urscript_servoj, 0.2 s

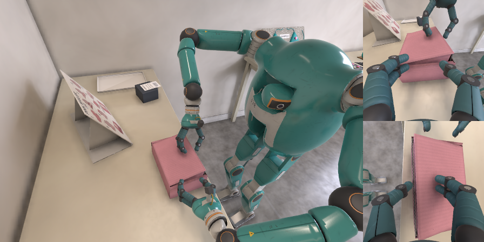R joints 91 51 -95 108 77 -35 78, 463 -9 105, 22 50 -84, 97 -1 25, 46, tips 0 -31 145, 12 31 146, -12 33 147. L joints 60 50 -68 58 -20 67 154, 524 135 99, -3 -95 -30, -99 7 -13, 62, tips 0 42 145, 12 -37 146, -12 -38 146. Torso joints 482. Base. Camera 721 433 699, -32 -68 -66, -92 39 4
servoj([1.5817, 0.8875, -1.6527, 1.8768, 1.3394, -0.6035, 1.3690]) # right
rq_move(162) # right
set_thumb([0.000, -0.031, 0.145]) # right
set_index([0.012, 0.031, 0.146]) # right
set_middle([-0.012, 0.033, 0.147]) # right
servoj([1.0505, 0.8710, -1.1789, 1.0115, -0.3566, 1.1773, 2.6947]) # left
rq_move(130) # left
set_thumb([0.000, 0.042, 0.145]) # left
set_index([0.012, -0.037, 0.146]) # left
set_middle([-0.012, -0.038, 0.146]) # left
set_torso([0.482])
set_base([0.000, 0.000, 0.0000])

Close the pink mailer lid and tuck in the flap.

servoj([1.5685, 0.8641, -1.6499, 1.8158, 1.5001, -0.6147, 1.2493]) # right
rq_move(169) # right
set_thumb([0.000, -0.032, 0.146]) # right
set_middle([-0.012, 0.024, 0.145]) # right
servoj([1.0405, 1.0052, -1.1576, 1.1246, -0.3363, 1.1976, 2.7176]) # left
rq_move(129) # left
set_thumb([0.000, 0.041, 0.145]) # left
set_index([0.012, -0.038, 0.146]) # left
set_base([0.000, 0.000, -0.0001])
